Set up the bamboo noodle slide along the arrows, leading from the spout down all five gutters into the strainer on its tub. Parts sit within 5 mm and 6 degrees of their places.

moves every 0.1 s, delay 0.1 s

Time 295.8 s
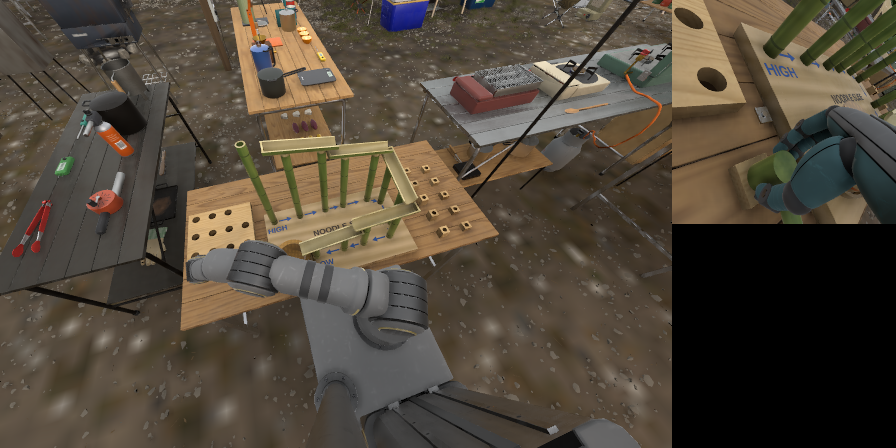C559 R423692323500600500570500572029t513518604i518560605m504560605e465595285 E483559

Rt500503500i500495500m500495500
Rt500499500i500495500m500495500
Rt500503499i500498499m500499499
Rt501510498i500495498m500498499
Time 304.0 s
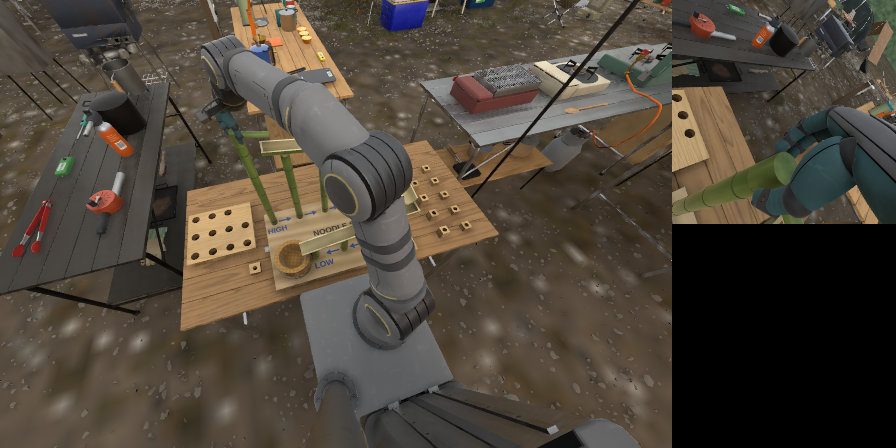C559 R435591371501600500432501573040t513513604i518565605m504566605e508550297 E483559

R509469500500504500500
R520472500500507500500
R531477500500509500500
R545484500500511500500
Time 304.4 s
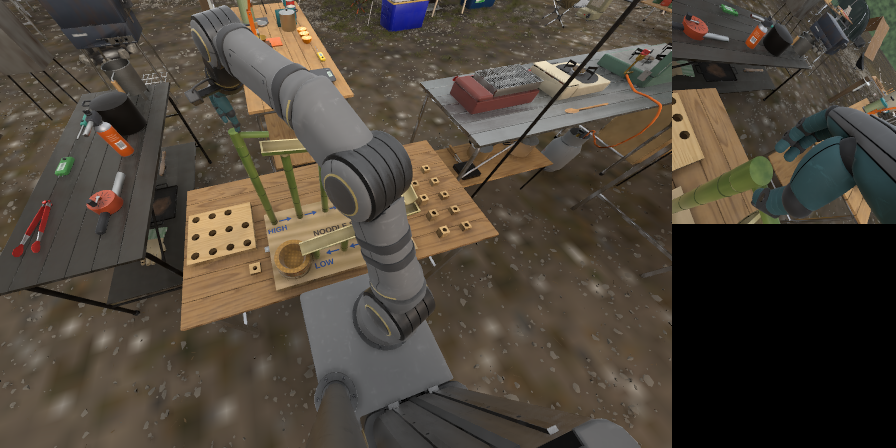C559 R437581371501600500435501576040t513513604i518565605m504566605e508550297 E483559

R556489499500513500500
R563494498500514500500
R566497498500514500500
R567500498500514500500
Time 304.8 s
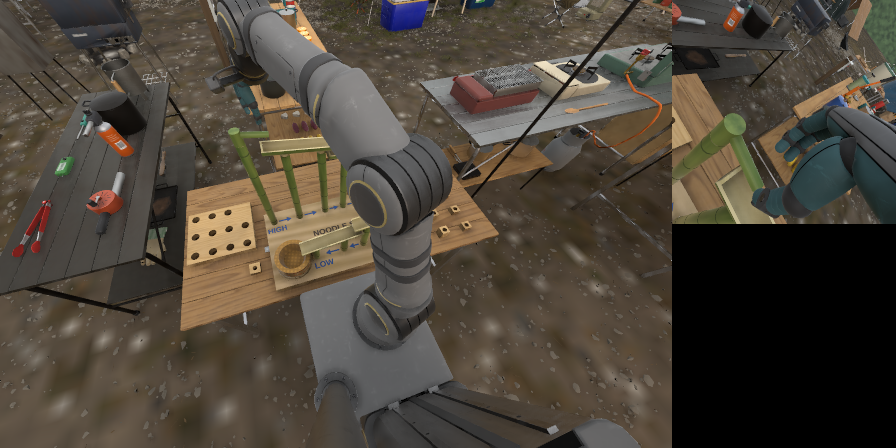C559 R451577371501600500444500583040t513513604i518565605m504566605e517545289 E483559

R568501498500513500500
R568502498499513500500
R568502498499513500500
R567502498500513500500
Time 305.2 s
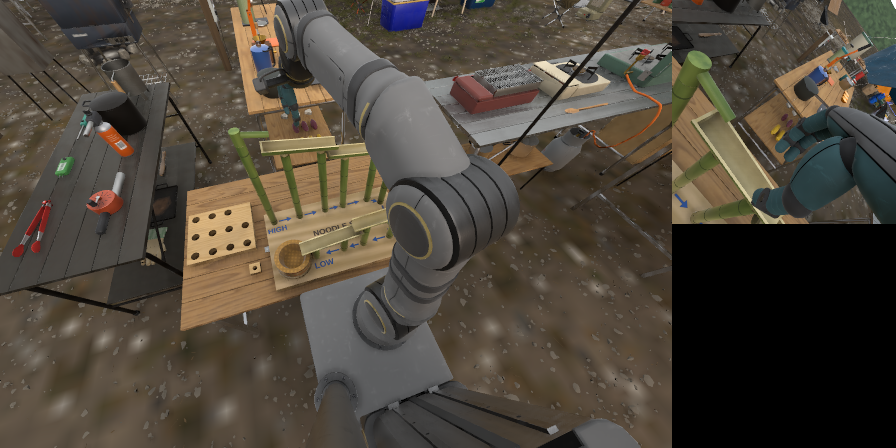C559 R477577370500600500460500592040t513513604i518565605m504566605e525542278 E483559

R567502498500513500500
R567502498500513500500
R566502498500513500500
R561502499500512500500
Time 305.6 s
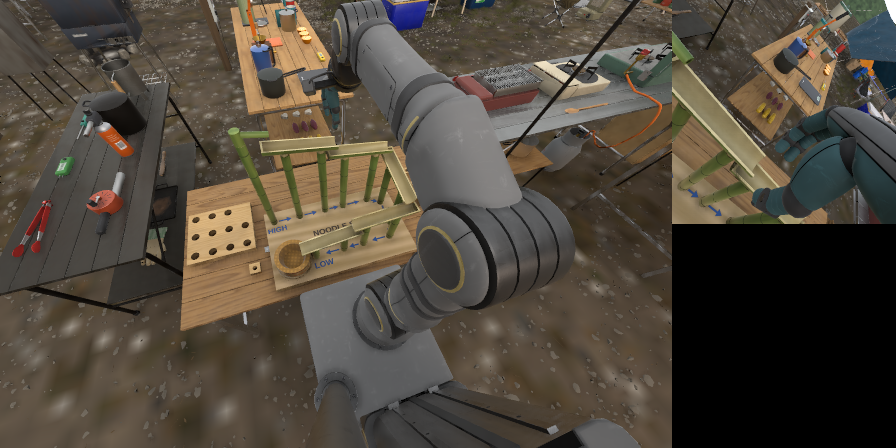C559 R499578369500600500474500597040t513513604i518565605m504566605e530542270 E483559

R554502499500510500500
R543502499499508499500
R532501499499506499500
R519501500
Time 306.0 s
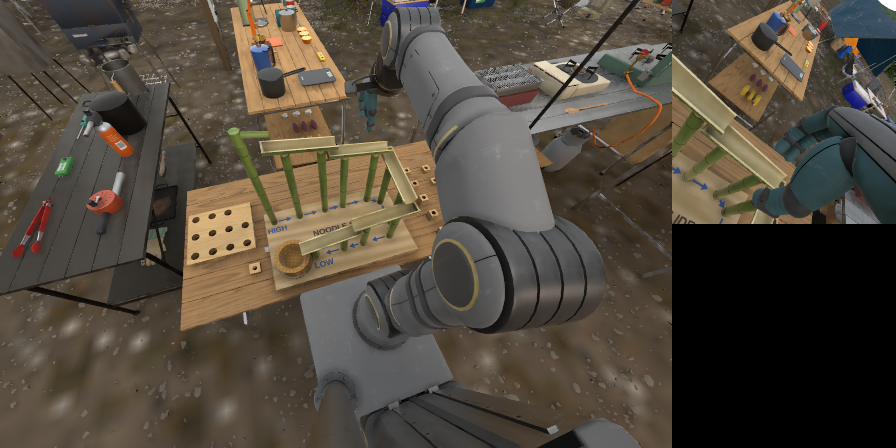C559 R518579368500600500487499599040t513513604i518565605m504566605e532543265 E483559

R509500501500502500500
hold
hold
hold
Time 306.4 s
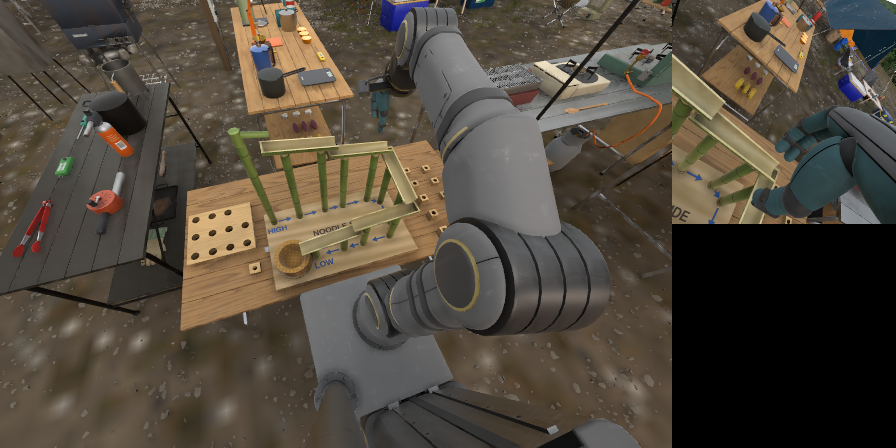C559 R523579368500600500490500600040t513513604i518565605m504566605e533543265 E483559

hold
hold
R499500501
hold
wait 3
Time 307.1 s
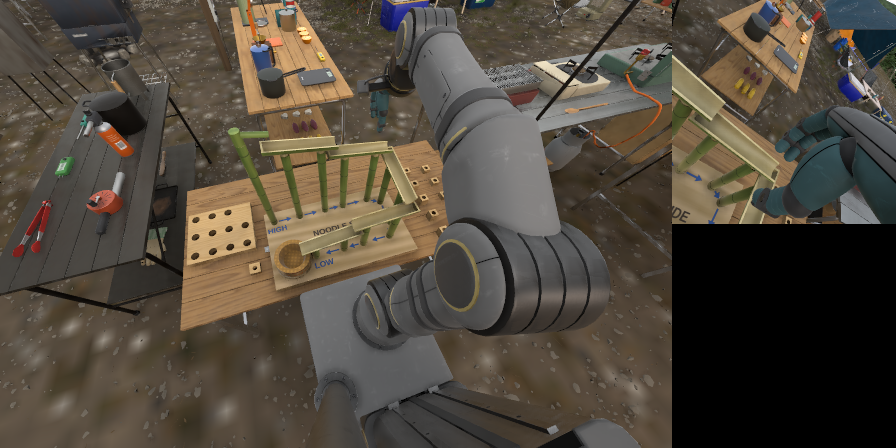C559 R523579368500600500490500600040t513513604i518565605m504566605e533543265 E483559

hold
hold
hold
hold
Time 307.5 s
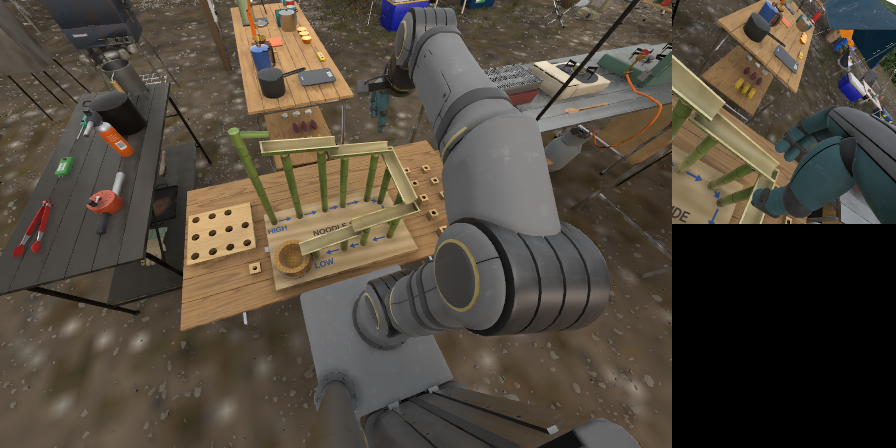C559 R523579368500600500490500600040t513513604i518565605m504566605e533543265 E483559

hold
hold
hold
hold
